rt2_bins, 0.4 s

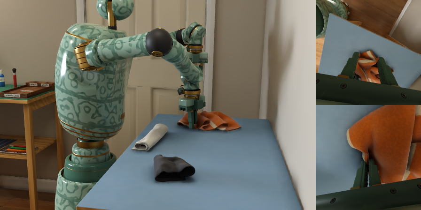R 488 -105 815, 5 4 -100, 60 80 6, 5. L 470 100 982, 0 1 -100, 98 18 0, 42. Base. Camera 629 -1610 1217, -18 96 -21, 98 19 1

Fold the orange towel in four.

0 127 127 135 128 129 128 242 128 128 128 128 128 128 158 128 128 128
